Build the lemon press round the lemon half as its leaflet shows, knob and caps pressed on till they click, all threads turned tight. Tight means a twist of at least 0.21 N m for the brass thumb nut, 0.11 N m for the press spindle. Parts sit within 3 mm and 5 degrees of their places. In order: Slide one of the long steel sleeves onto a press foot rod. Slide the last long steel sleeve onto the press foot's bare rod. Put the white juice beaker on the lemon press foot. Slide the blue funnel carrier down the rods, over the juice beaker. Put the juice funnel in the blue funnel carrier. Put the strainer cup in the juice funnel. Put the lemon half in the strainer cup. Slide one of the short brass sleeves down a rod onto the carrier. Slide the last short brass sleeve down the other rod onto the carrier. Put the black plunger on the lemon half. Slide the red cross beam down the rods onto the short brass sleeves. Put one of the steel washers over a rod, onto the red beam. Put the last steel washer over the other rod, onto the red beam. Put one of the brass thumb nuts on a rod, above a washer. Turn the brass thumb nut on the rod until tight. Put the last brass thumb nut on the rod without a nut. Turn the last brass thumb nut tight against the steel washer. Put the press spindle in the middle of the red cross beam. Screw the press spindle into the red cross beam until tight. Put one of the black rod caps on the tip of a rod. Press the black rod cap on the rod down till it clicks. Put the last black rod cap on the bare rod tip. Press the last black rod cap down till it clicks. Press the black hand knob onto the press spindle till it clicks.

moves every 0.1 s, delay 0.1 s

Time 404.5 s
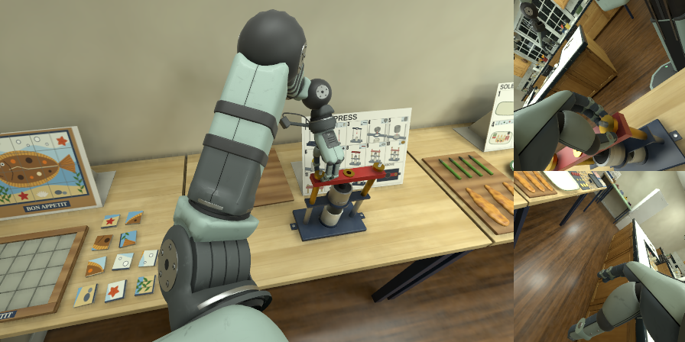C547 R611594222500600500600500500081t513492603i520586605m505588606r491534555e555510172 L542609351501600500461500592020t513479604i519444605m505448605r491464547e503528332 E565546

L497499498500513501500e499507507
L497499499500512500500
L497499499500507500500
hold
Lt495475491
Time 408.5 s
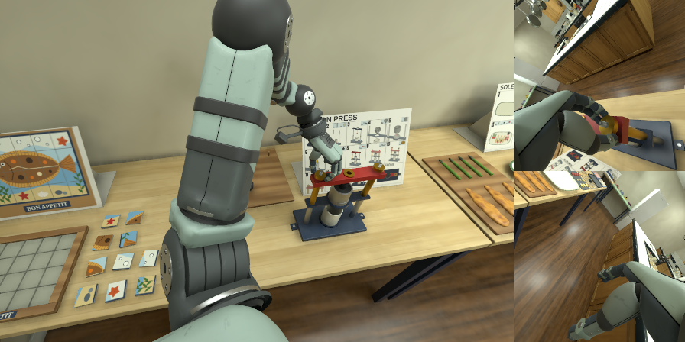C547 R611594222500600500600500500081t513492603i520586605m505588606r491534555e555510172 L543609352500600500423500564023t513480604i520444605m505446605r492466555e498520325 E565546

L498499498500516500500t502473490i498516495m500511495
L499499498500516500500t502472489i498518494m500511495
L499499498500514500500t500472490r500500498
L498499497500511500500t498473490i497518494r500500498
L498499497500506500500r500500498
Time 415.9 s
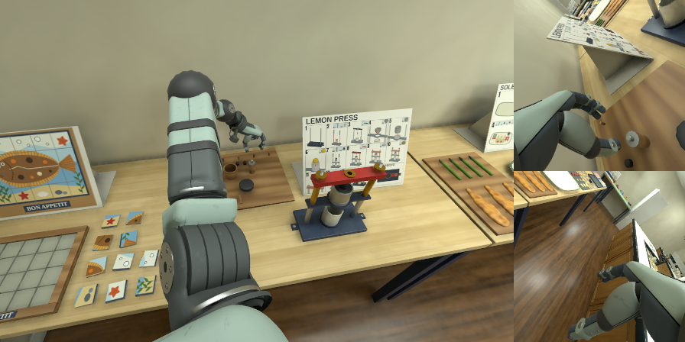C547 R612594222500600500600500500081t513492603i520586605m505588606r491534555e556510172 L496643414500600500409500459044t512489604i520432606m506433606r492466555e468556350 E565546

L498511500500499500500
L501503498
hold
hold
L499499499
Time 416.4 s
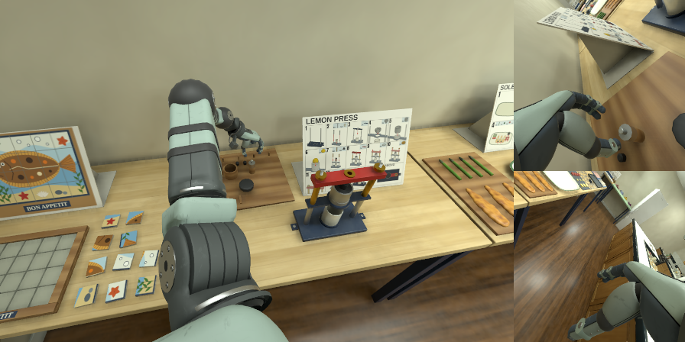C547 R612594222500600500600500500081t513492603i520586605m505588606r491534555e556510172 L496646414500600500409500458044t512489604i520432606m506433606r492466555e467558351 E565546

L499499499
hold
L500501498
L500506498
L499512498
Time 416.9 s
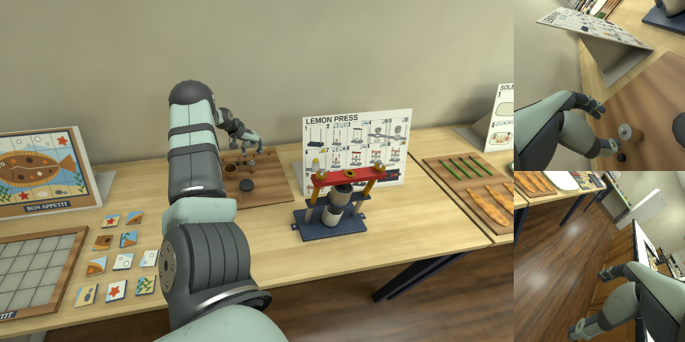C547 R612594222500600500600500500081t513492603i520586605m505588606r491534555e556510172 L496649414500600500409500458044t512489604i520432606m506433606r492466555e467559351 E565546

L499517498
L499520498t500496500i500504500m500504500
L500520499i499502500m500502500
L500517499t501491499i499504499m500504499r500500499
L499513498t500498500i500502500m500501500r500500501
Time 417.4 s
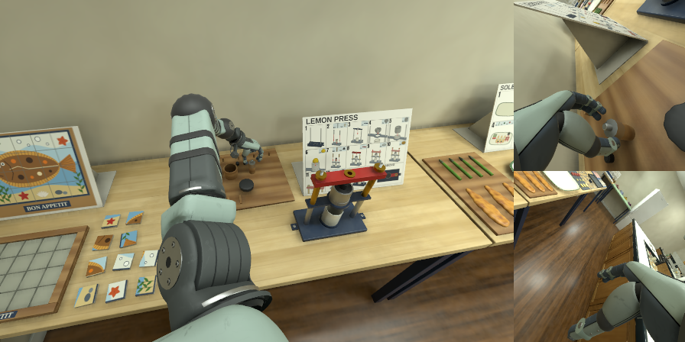C547 R612594222500600500600500500081t513492603i520586605m505588606r491534555e556510172 L496659414500600500409500458037t512485604i520435605m506435605r492466555e466568352 E565546

L499508498t500497500i500503500m500503500r500501500
Lt500502500i500501500m499500500r500500501
Lt500502500
Li500499500m500499500
Lt500497500i500504500m500504500
Lt500496500
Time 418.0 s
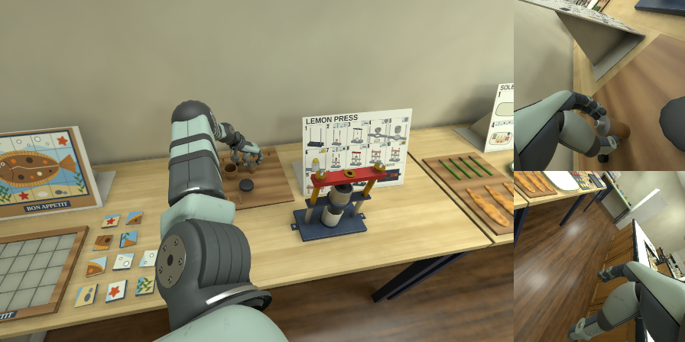C547 R612594222500600500600500500081t513492603i520586605m505588606r491534555e556510172 L496661414500600500409500458035t513484604i520437605m505437605r492466556e465570352 E565546

Li500505500m500505500
Lt500496500i500505500m500505500
Lt500501500i500505500m500505500
Li500505500m500505500
Li501500500m500505500
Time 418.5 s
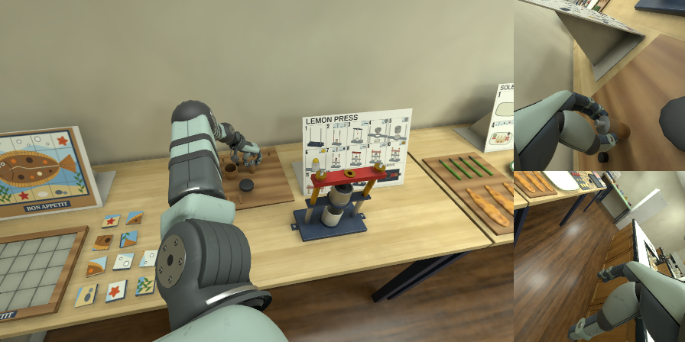C547 R612594222500600500600500500081t513492603i520586605m505588606r491534555e556510172 L496661414500600500409500458025t513483604i520445606m505445605r492466556e465570352 E565546

Li500499500m500505500
Li500501500m500501500
Lt500495500i499504500m500502499r500500499
Lt500493499i500504499r500500497
Li500504499m500503499
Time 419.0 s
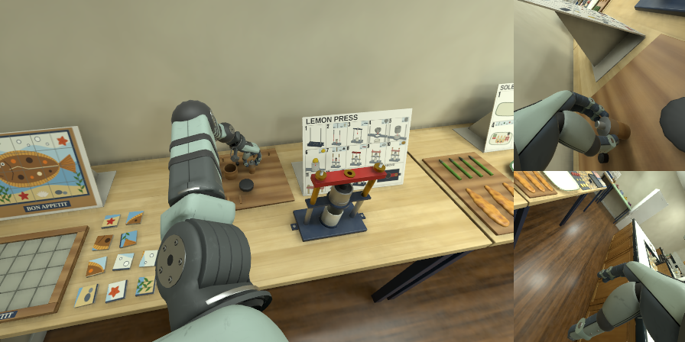C547 R612594222500600500600500500081t513492603i520586605m505588606r491534555e556510172 L496661414500600500409500458023t513482604i520446606m505447605r492466555e465570352 E565546

Lt500493499m500503499
Lt500492499i499504499m500504498r500500498
Li499505499r500500498
Lr500500498
Lr500500498
L500495498t501491498r500500498
L499488498r500500498
L500479499r500499498
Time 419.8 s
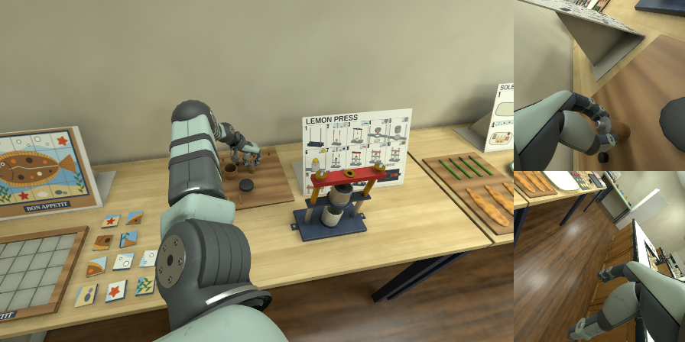C547 R612594222500600500600500500081t513492603i520586605m505588606r491534555e556510172 L496660414500600500409500458022t512481605i520446605m505447605r492466550e466568352 E565546

L500471498e502479497
L503466495500501500500e502474495
L508466492500502500500t501490498i499506498m500505498r500499499e507472494
L516466487500503500500t501489497
L525465480500504500500r500499499
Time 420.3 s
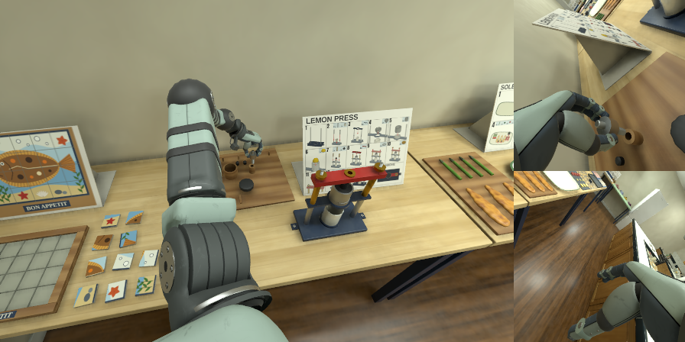C547 R612594222501600500600499500081t513492603i520586605m505588606r491534555e556510172 L498644412500600500409500460022t513481604i520446605m505447605r492465548e469553349 E565546

L531464477500505500500
L532464476500506500500t501489498
L532465475500506500500
L532466474499507500500
L532467474499508500500
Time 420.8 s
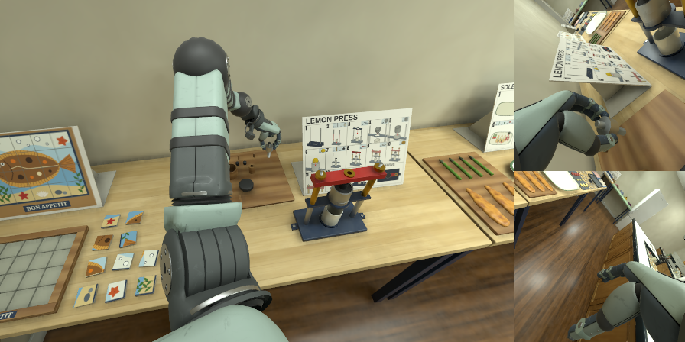C547 R612594222500600500600500500081t513492603i520586605m505588606r491534555e556510172 L515625400500600501405500469022t513481604i520446605m505447605r492464547e479534341 E565546

L532467474500508500500
L533468472500509500500
L533470471500510500500
L534471471500510499500
L534471470499511499500
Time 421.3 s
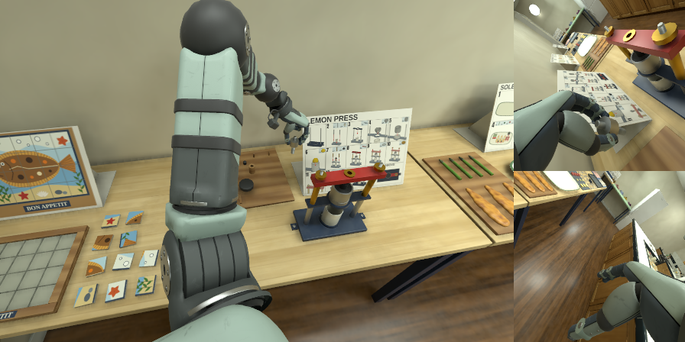C547 R611594222500600500600500500081t513492603i520586605m505588606r491534555e556510172 L534608385500600501401500486022t513481604i520446605m505447605r492464547e487522330 E565546

L533471470499511500500
L533472470500511500500
L534476468500510500500
L534483464500507500500
L531491462500504500500
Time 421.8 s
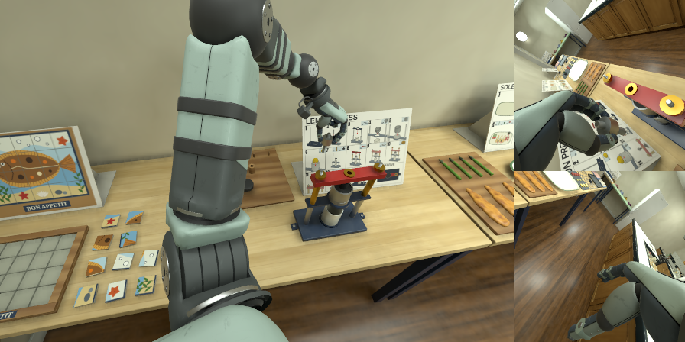C547 R611594222500600500600500500081t513492603i520586605m505588606r491534555e556510172 L555594366500600500400500507022t513481604i520446605m505447605r492464547e494516320 E565546

L526498463500502499500
L518505472e509497490
L508510486
L502509496
L499504499
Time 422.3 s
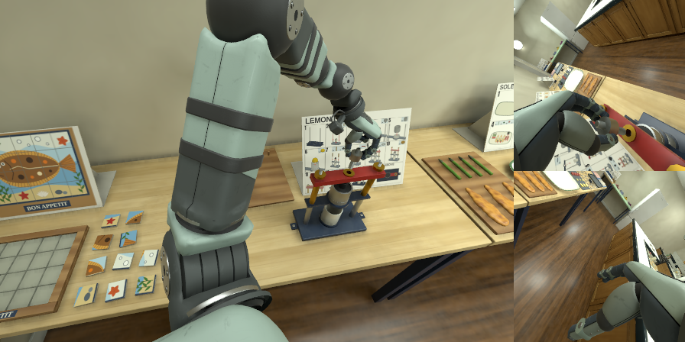C547 R611594222500600500600500500081t513492603i520586605m505588606r491534555e555510172 L563596355500600500400500509022t513481604i520446605m505447605r492464547e499514316 E565546

hold
L499499499
hold
L500500499499500501500
L501502501498500502500
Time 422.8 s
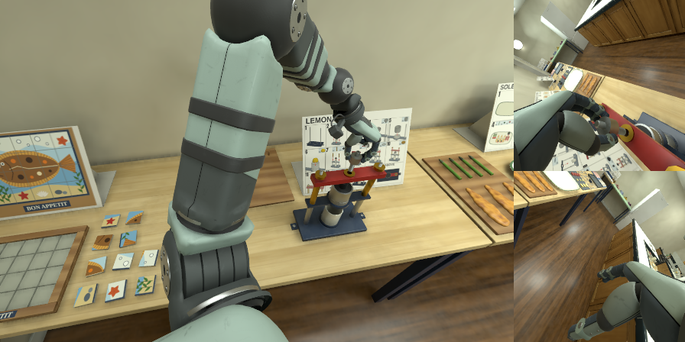C547 R611594222500600500600500500081t513492603i520586605m505588606r491534555e555510172 L563597355500600500400500509022t513481604i520446605m505447605r492464547e499514316 E565546

L501504502498500502500
L500505501
L499505499
L498506498500500500500
L498505498
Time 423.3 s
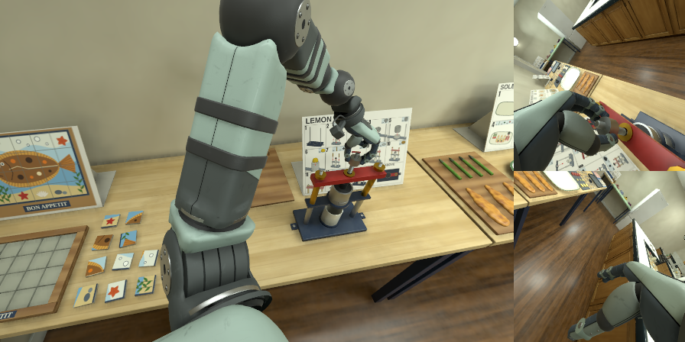C547 R611594222500600500600500500081t513492603i520586605m505588606r491534555e555510172 L564600355498600497400498509022t513481604i520446605m505447605r492464547e501516318 E565546

L499502498
hold
hold
L499502499
L499505499
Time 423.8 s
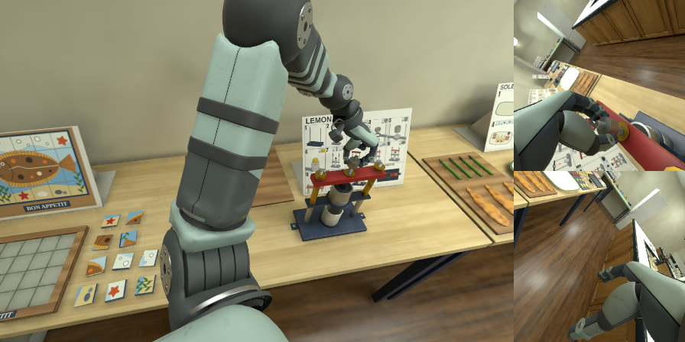C547 R611594222500600500600500500081t513492603i520586605m505588606r491534555e555510172 L564602355498600497400498509022t513481604i520446605m505447605r492464547e501516319 E565546

L499506499
L499506499
L499506499
L499505498
L499503499t501488497m500504499
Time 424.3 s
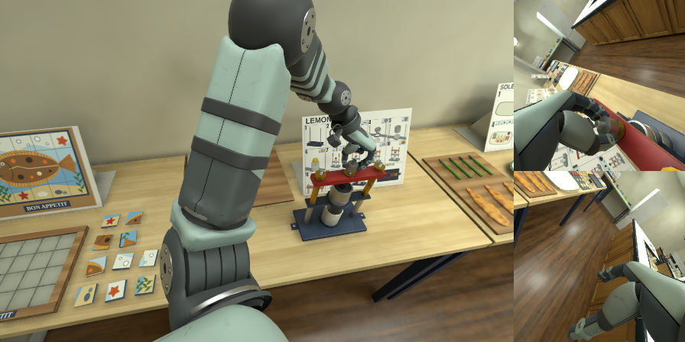C547 R611594222500600500600500500081t513492603i520586605m505588606r491534555e555510172 L564606355498600497400498509022t513481604i520446605m505447605r492464547e503518320 E565546

hold
hold
L498502499501503499500t501486497i499507498m500505499
L498502498502507498500t502481495i499510497m499507498
L497502498502515499500t502480495
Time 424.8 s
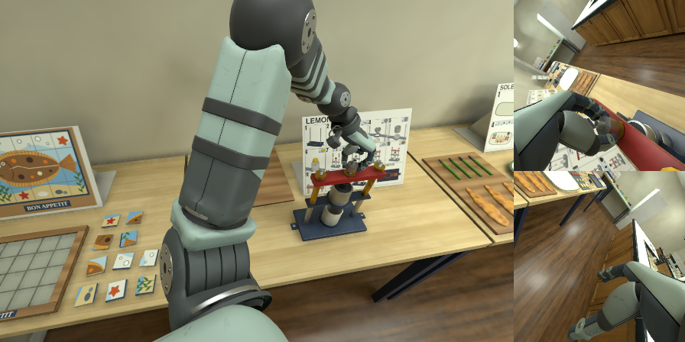C547 R611594222500600500600500500081t513492603i520586605m505588606r491534555e556510172 L564606356499600499401500512021t513481604i520447605m505447605r492464547e503518321 E565546

L498502498501524500500t502479494i498511497m500508497
L499502498499536500500
L499502497499547500500
L499502497499552501500
L499503497500552501500
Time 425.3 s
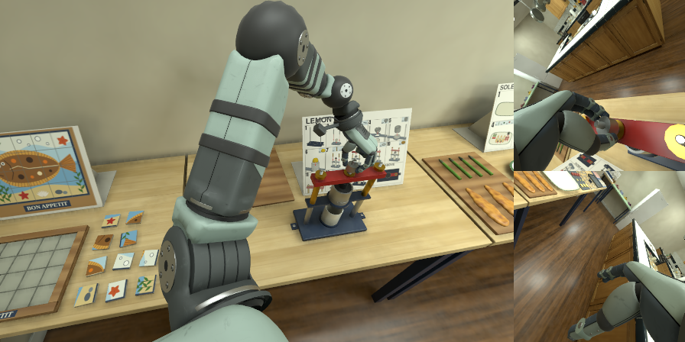C547 R611594222501600500600499500081t513492603i520586605m505588606r491534555e556510172 L564605355500600500435500576021t513481604i520447605m506448605r492464547e506531334 E565546

L498503498500544500500
L498502498500535500500
L498502499500524500500e505524511
L498502499500515500500
L498502499500507500500
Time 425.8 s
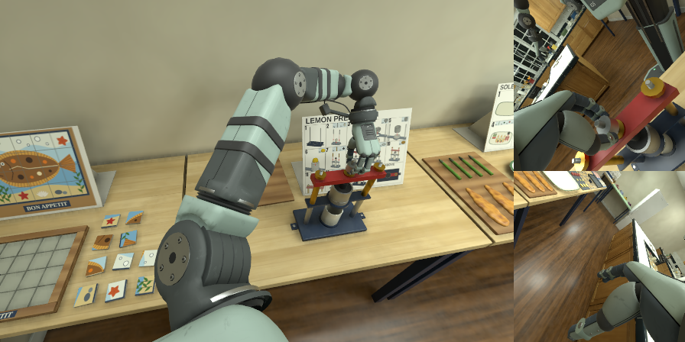C547 R611594222500600500600500500081t513492603i520586605m505588606r491534555e555510172 L564605355500600500488500599021t514480604i520447606m506448605r492464547e508547343 E565546

hold
hold
L499500499t500489498i499506499m500504499e500498499
L499498499t501500500i500500501m500501500e499496499
L498498499500499500500t500501500i500499500m500499500
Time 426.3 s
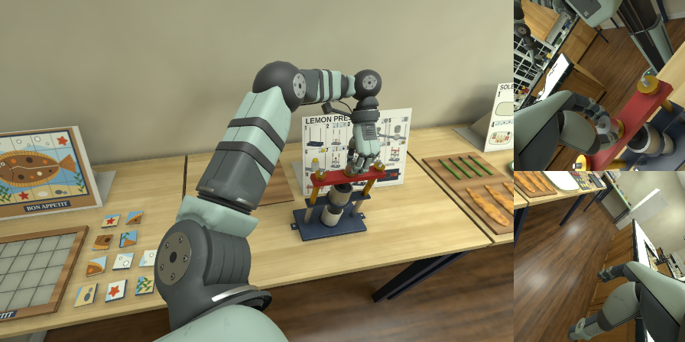C547 R611594222500600500600500500081t513492603i520586605m505588606r491534555e555510172 L564605355500600500490500599022t514481604i520446606m506447606r492464547e508546342 E565546

L498498499500496500500
L499499499500489500500t500501500i500499499m500499499
L499499498500482500500
L499499498501471500500t500505499i499495499m500495499
L499499498501461500500t500507500i499490500m500488500r500501504
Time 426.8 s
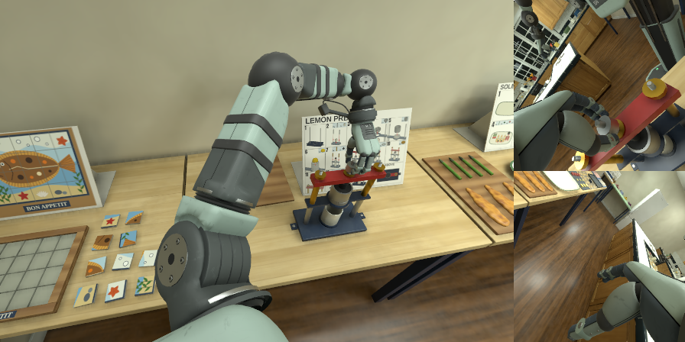C547 R611594222500600500600500500081t513492603i520586605m505588606r491534555e555510172 L563605354500600500468500595026t514483605i520444606m506445605r492464547e505538339 E565546

L499498499500455500500t499507500i500490500m500488500
L500498499500451500500t499503500m500492500r500501504
L500499500501449499500t499500500m500498500r500501504
L499499500501449499500r500501504e490470469
L499499500501450500500t500499500r500501504
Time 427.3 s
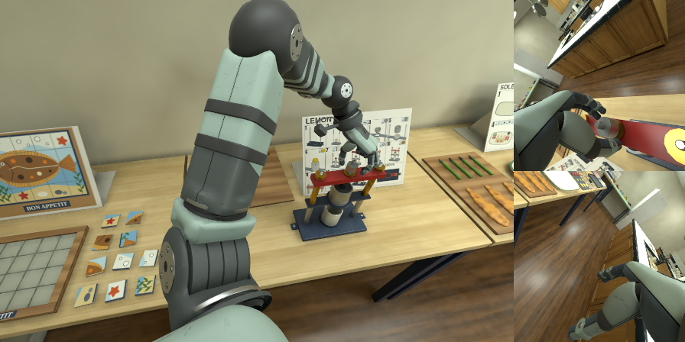C547 R611594222500600500600500500081t513492603i520586605m505588606r491534555e555510172 L563605355500600499403500523042t513489604i520434606m506434605r492466553e499519323 E565546

L499499499501450500500
L499499499501450500500t500499500
L500499499500450500500
L500499499500449500500
L499499499500449500500
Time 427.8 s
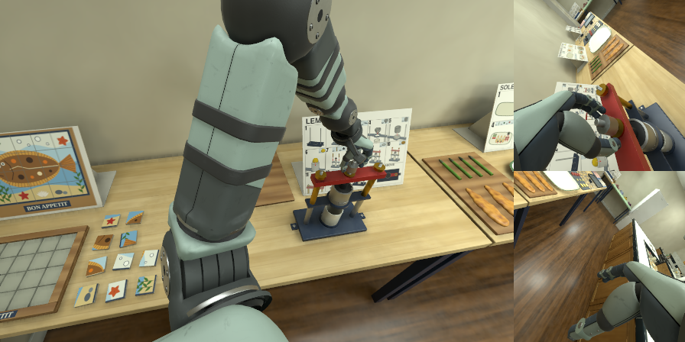C547 R611594222500600500600500500081t513492603i520586605m505588606r491534555e556510172 L563606356500600499420499440041t513488604i520434606m506434605r492466556e507511302 E565546

L499499498501449500500
L499500499501449500500e533512472
L499500499500449500500
L499500500500449500500
L499500500500449500500
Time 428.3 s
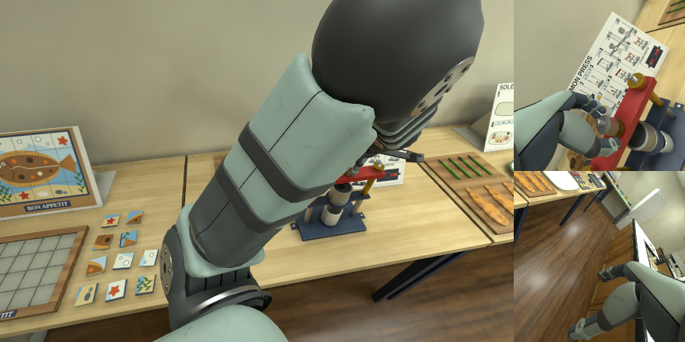C547 R611594222500600500600500500081t513492603i520586605m505588606r491534555e555510173 L562605356500600500515500401041t513487604i520434606m506434605r492466556e524517288 E565546

L499500499500449500500
L499500499500449500500
L499500499500450500500
L498500499500456501500
L498500498500463501500t500498500i500502500m500502500
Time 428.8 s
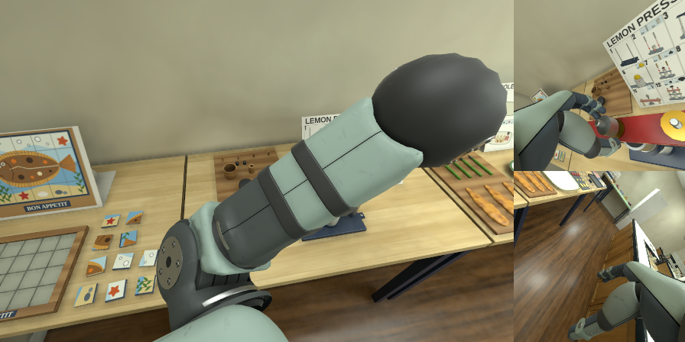C547 R611594222500600500600500500081t513492603i520586605m505588606r491534555e555510172 L562605355500600500585500448041t513487604i520434606m506434605r492466556e538532295 E565546

L498500498500473500500t500495500i500505500m500505500
L498500499500482500500i500505500
L498499499500490500500t500496500i500506500m500505500
L498499499500495500500t500496500i500506500m500505500
Li500506500m500505500
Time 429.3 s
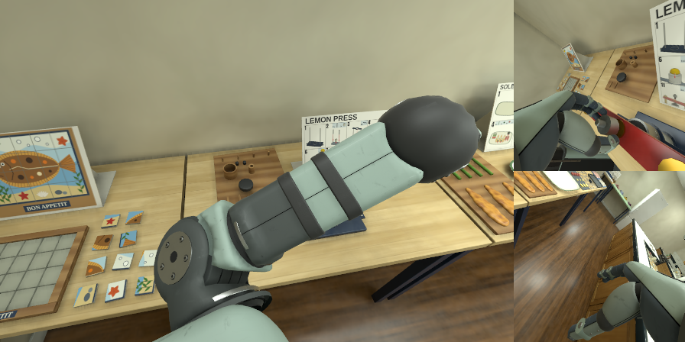C547 R611594222500600500600500500081t513492603i520586605m505588606r491534555e555510172 L562605355500600500599500485031t513483604i520440606m506439605r492466556e542539298 E565546

Lt500496500i500506500m500505500
Lt500496500i500506500m500505500
Lt500501500i499501499m500505500
Lm500505500
Lt500495499i499506499m500502499
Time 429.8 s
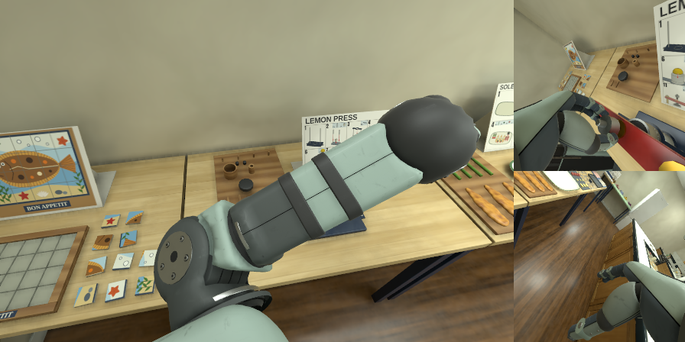C547 R611594222500600500600500500081t513492603i520586605m505588606r491534555e555510172 L562605355500600500599500486024t513482605i520443605m506446606r492466556e542539298 E565546

L499500500t501487497i499510498m499505497r500500498
L500500501t501483496i499511498m499506497
Lt501485496r500500497
Lt502485496
Lt502483496i498511497m500507497r500500498
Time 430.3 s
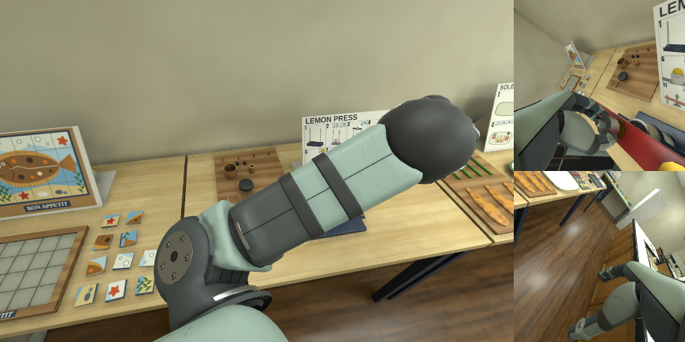C547 R611594222500600500600500500081t513492603i520586605m505588606r491534555e555510172 L562605355500600500599500486021t512479604i520445606m505447605r492466552e543540299 E565546

Lt502482495i498513496m500508496r500500498
Lt503481494m500509496r500500498
Lr500500498
L499500500500503500500r500500498
L499500500500506500500
L499500501500513499500m500508497r500499498
L499500501500523499500
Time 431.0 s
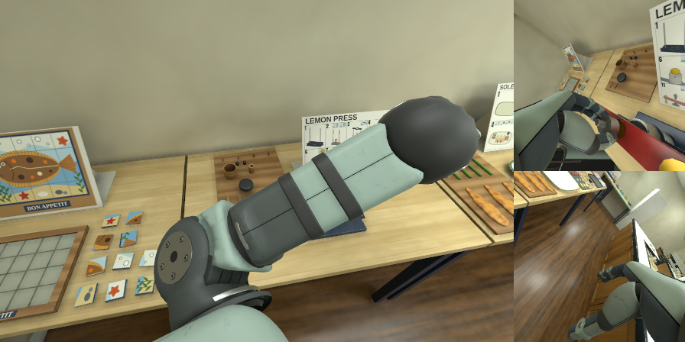C547 R611594222500600500600500500081t513492603i520586605m505588606r491534555e555510172 L562605355500600500598501479020t513479604i520445606m505447605r492466549e541537297 E565546

L498500501500534500500
L499500502500544500500
L499500502499549500500t502487497i498510497m500505498r500499499
L499500501499549499500t503486497e476473486
L500501501500549499500t502483496i498512496m500506498
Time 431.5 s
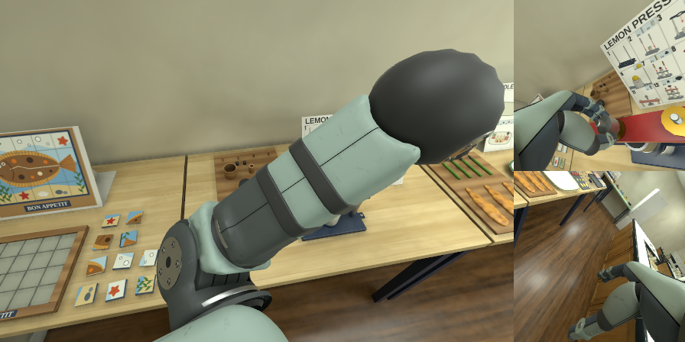C547 R611594222500600500600500500081t513492603i520586605m505588606r491534555e555510173 L562605356499600500556500417021t513480604i520445606m505447605r492465548e530522290 E565546

L500501501500549499500t502481495m500507498r500499499
L500500500500550500500t502480494i499513496m500507497
L500501500500550500500
L500501500499549500500
L500500499499549500500
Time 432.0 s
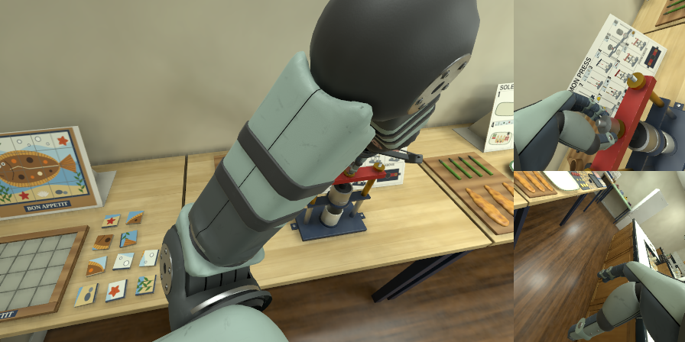C547 R611594222500600500600500500081t513492603i520586605m505588606r491534555e556510172 L562606356499600500456500410020t512479604i521446606m506447605r492464547e514512295 E565546

L500501499500550500500
L500501499500550500500
L500500498500549500500
L500500498499550500500
L500500498499550500500
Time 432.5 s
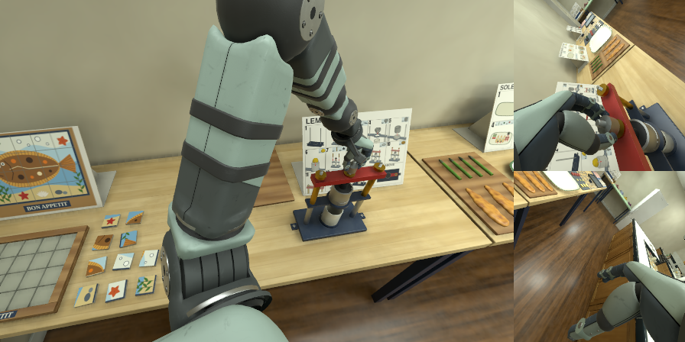C547 R611594222500600500600500500081t513492603i520586605m505588606r491534555e556510172 L563606356500600500403500474020t512479604i521446606m506447605r492464547e499514316 E565546

L500500498500550500500
L500500497501550500500
L499500497500550500500
L499500497500550500500t504480494i497514495m499507498
L499500497500550500500
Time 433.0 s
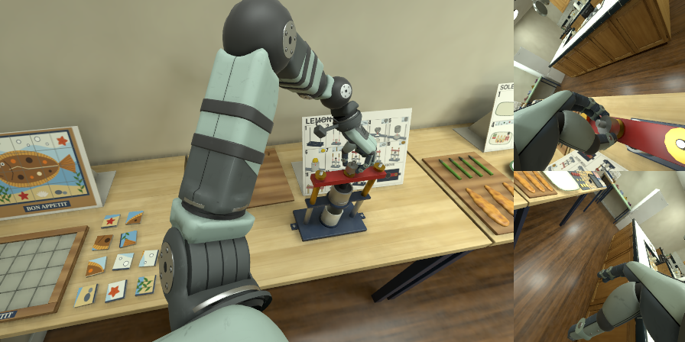C547 R611594222500600500600500500081t513492603i520586605m505588606r491534555e555510172 L564606355500600500430500572020t512479604i521446606m506447605r492464547e501529334 E565546

L499500497500545501500
L498500498500537501500
L498500499500527500500
L498500499500518500500
L498500499500509501500
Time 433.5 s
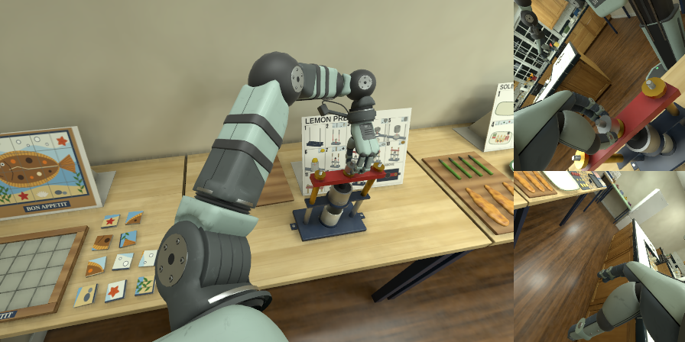C547 R611594222500600500600500500081t513492603i520586605m505588606r491534555e555510172 L563606355501600500485500599020t514479604i520445606m505447605r492464547e507546343 E565546

L498500499500503501500
hold
hold
Lt501490498i499508498m500503499
Lt501500500i500501500m500501500
L498500499500497501500t500501500i500499500m500499500
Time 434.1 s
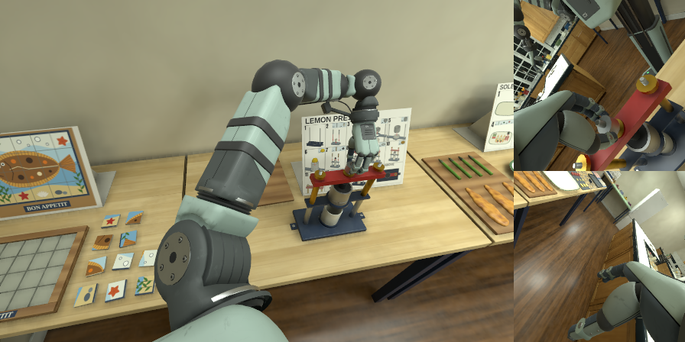C547 R611594222500600500600500500081t513492603i520586605m505588606r491534555e555510172 L563605355501600500491500600022t513480604i520445606m505447606r492464547e507546343 E565546

L498500499500494501500
L498500499500489501500t500501500i500499500m500499500
L499500499500481500500
L500500498500470500500t500505500i500495500m500496500
L500499498500460500500t500507500i499491499m500490499r500501504
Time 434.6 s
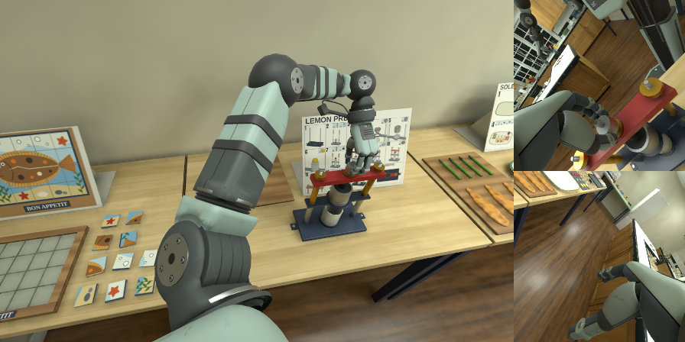C547 R611594222500600500600500500081t513492603i520586605m505588606r491534555e555510172 L563606355500600500469501595026t513481604i520442606m505444606r492464547e505539340 E565546

L500498499501453500500t500507500i500490499m500487499e488460475
L500498499501450500500t500504500i500494499m500492499r500501504
L499498499501449500500t500501500i500498500m500498500r500501505
L499499500501449500500
L499499500500449500500i500501500r500501504
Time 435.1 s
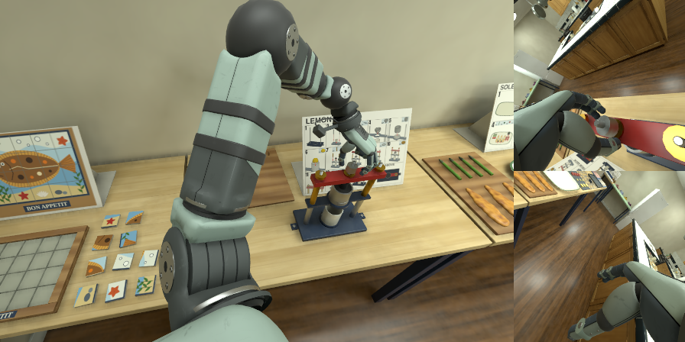C547 R611594222500600500600500500081t513492603i520586605m505588606r491534555e556510172 L563606355500600500403500524042t513488604i520433605m505433605r492465553e499519324 E565546

L499499500500449500500
L500499500501450500500
L500499499501450500500
L499499498500450500500
L499499498500450500500
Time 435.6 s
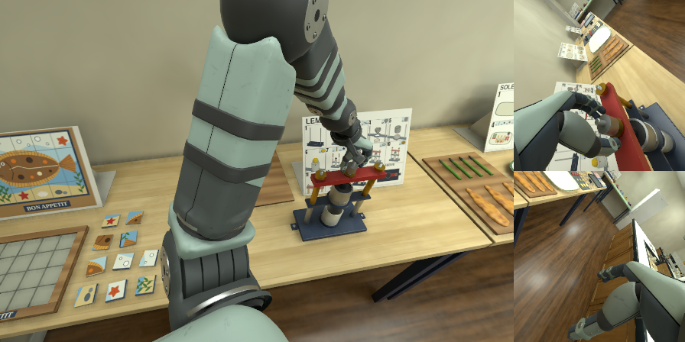C547 R611594222500600500600500500081t513492603i520586605m505588606r491534555e555510172 L562606356500600499426499433041t513488604i520434605m505434605r492466555e507511303 E565546

L500499499501449500500
L500499499501449500500
L499500499500449500500
L499500499500449500500
L499500500500450500500
